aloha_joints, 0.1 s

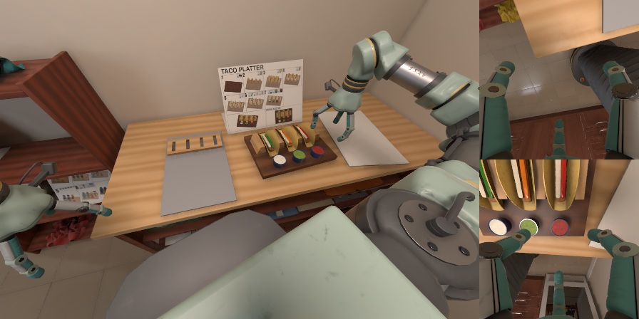R joints 90 91 -78 103 -132 127 -81, 338 -554 175, 0 0 -100, -66 -75 0, 99, tips 0 -58 146, 50 29 147, -50 28 146. L joints 100 58 -90 128 -118 114 -57, 381 259 169, 0 0 -100, 0 -100 0, 142, tips 0 82 147, 71 -41 147, -71 -41 147. Torso joints 374. Base. Head -29 50. Camera 91 -38 554, 56 -31 -77, -48 -88 0
[1.745, 1.015, -1.577, 2.234, -2.068, 1.989, -1.001, 1.00, 0.000, 0.082, 0.147, 0.071, -0.041, 0.147, -0.071, -0.041, 0.147, 1.575, 1.590, -1.363, 1.805, -2.311, 2.213, -1.420, 0.70, 0.000, -0.058, 0.146, 0.050, 0.029, 0.147, -0.050, 0.028, 0.146, 0.374, 0.000, 0.000, 0.000, -0.502, 0.878]

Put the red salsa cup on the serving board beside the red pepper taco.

[1.745, 1.015, -1.577, 2.233, -2.068, 1.989, -1.002, 1.00, 0.000, 0.082, 0.147, 0.071, -0.041, 0.147, -0.071, -0.041, 0.147, 1.650, 1.527, -1.274, 1.773, -2.490, 2.518, -1.592, 0.70, 0.000, -0.057, 0.146, 0.050, 0.029, 0.147, -0.049, 0.028, 0.146, 0.374, 0.000, 0.000, 0.000, -0.502, 0.878]
